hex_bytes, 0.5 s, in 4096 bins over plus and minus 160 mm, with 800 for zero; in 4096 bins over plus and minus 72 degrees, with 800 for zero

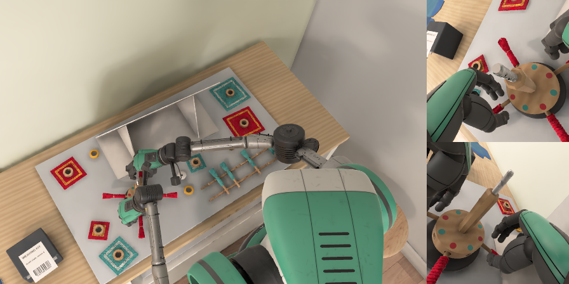R -138 1388 610, -21 98 -1, -98 -21 -4, 27, tips 15 26 125, 23 68 125, 6 67 125, -10 40 66, -21 39 60. L -134 1398 477, 28 96 3, 96 -29 6, 28, tips 15 -25 124, 24 -68 125, 7 -68 125, -10 -40 66, -21 -39 60. Base. Camera 2261, 7 88 47, 100 -8 0

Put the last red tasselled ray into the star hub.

75580476A80B7F17EFB7D8008008008008008008008008008008008008008008007588028447FB80F796B65800800800800800800800800800800800800800800800800800800
